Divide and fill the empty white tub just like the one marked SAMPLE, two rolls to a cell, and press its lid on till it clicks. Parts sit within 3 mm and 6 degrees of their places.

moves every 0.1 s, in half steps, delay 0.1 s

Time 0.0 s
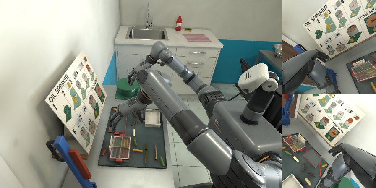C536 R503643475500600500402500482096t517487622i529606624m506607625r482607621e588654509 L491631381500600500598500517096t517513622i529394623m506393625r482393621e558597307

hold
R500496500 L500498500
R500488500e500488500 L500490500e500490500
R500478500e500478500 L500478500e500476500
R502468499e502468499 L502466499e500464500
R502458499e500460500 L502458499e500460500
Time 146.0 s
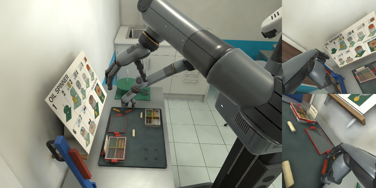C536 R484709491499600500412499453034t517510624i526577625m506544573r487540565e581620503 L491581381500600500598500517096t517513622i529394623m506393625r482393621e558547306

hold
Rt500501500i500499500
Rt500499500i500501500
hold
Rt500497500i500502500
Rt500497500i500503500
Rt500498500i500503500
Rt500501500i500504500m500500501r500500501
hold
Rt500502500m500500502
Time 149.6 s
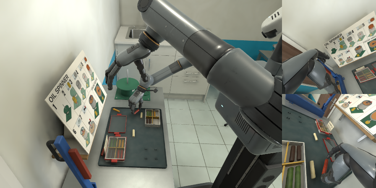C536 R500702481498600499431498427033t516511624i526578625m506544573r487540565e591614507 L491581381500600500598500517096t517513622i529394623m506393625r482393621e558547307

R561486462499464498500
R562486464500464500500
R562486464500464500500
R564488463499464498500t501502500e515484503
R562494464499464498500e513486503
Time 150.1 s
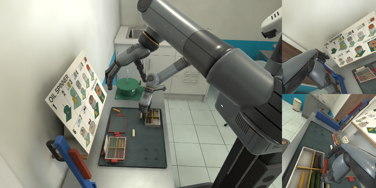C536 R519698470500600498463498407033t516511624i526578625m506544573r487540565e598606509 L491581381500600500598500517096t517513622i529394623m506393625r482393621e558547307

R557502466499466498500e512496501
R536514477500478500500t500502500e502506499
R513524491500490500500e496516497
R501520497
R500512500
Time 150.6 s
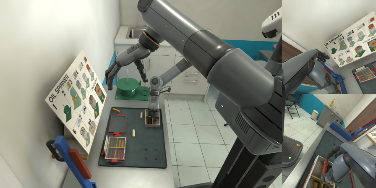C536 R529700464500600498483498401033t517512624i526578625m506544573r487540565e599607509 L492581380500600500598500517096t517513622i529394623m506393625r482393621e558547306

hold
hold
hold
hold
hold
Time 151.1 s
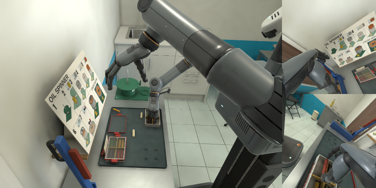C536 R529702464501600498483498401033t517512624i526578625m506544573r487540565e599608509 L491581380500600500598500517096t517513622i529394623m506393625r482393621e558547306

R501504497
R503508496
R501506497500502500500
R499504498
hold
Rt500501500
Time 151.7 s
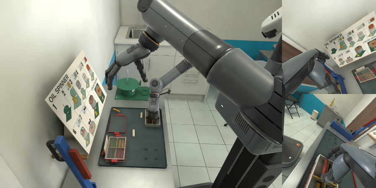C536 R529703464501600498482498402032t517512624i526578625m506544573r487540565e599609508 L491581381500600500598500517096t517513622i529394623m506393625r482393621e558547306

hold
Rt500499500i500501500
Rt500498500i500502500
Rt500497500i500503500
Rt500497500i500503500
Rt500496500i500506500m500500501r500500501
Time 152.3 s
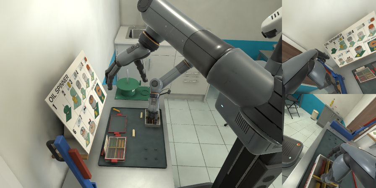C536 R529703464501600498482498402036t517510624i527580625m506544573r487540565e599609508 L491581381500600500598500517096t517513622i529394623m506393625r482393621e558547306

Rt500498500
Ri500503500
Rm500500501r500500501
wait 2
R493488504500510500500
R482478509500520500500
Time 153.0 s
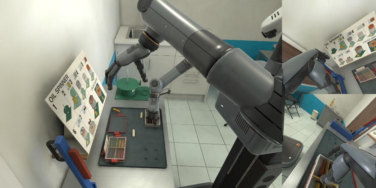C536 R529703464501600498481498402041t517507624i527585625m506543575r487540567e599609508 L491581381500600500598500517096t517513622i529394623m506393625r482393621e558547306

R472484512500528500500
R465494516500532500500
R460498518498536501500
R460500518498536501500
R462502517500536500500
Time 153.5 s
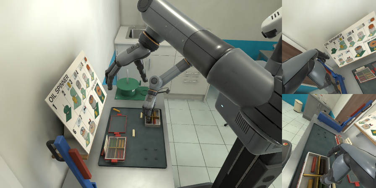C536 R519700468500600497451498413041t517507624i527585625m506543575r487540567e599607509 L491581381500600500598500517096t517513622i529394623m506393625r482393621e558547306

R462500517500536500500
R459498517500536500500
R462500517500536500500
R462500517501536502500
R462502517501536502500
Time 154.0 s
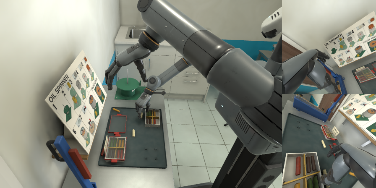C536 R509700473499600498427498432041t517507624i527585625m506543575r487540567e597606509 L491581381500600500598500517096t517513622i529394623m506393625r482393621e558547306

R459500517500536500500
R461500516500536500500
R461500516500536500500
R463502515500536500500
R464500514500534500500
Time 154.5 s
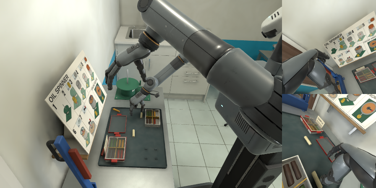C536 R498701477499600499408498460041t517507624i527585625m506543575r487540567e589602509 L491581381500600500598500517096t517513622i529394623m506393625r482393621e558547306

R467500515500530500500
R473502509500524500500
R481504503500518500500
R488500506500514500500
R490498507500512500500e459466485 Le500500500
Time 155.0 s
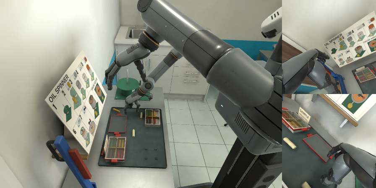C536 R490701480497600499401497484041t517507624i527585625m506543575r487540567e573591505 L491581380500600500598500517096t517513622i529394623m506393625r482393621e558547306

R491504500499510498500e453470479
R487500505500512500500e455468478
R484498513502516499500e457468477
R472496521502526499500
R465498525502534499500
